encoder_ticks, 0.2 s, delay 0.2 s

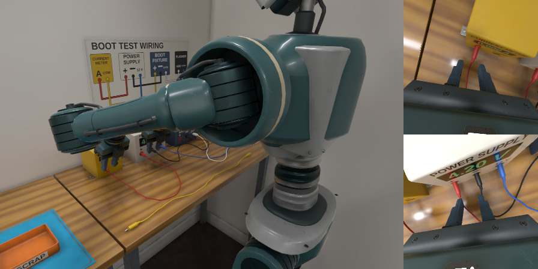R joints 45 -1 -46 65 13 -85 -130, 584 -27 896, 37 -7 -93, -14 -99 2, 32. L joints 70 31 -91 77 55 -63 -118, 592 174 895, 37 4 -93, 10 -99 0, 32. Torso joints 493. Base. Camera -171 549 1359, 59 -71 -39, -75 -66 4
2564,2031,1520,2783,2198,1076,565,32,2841,2396,1008,2925,2676,1328,702,32,493,0,0,2048

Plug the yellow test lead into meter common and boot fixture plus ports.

2421,2158,1571,3078,2136,897,755,32,2816,2474,1016,3134,2593,1171,1034,32,492,0,0,2048
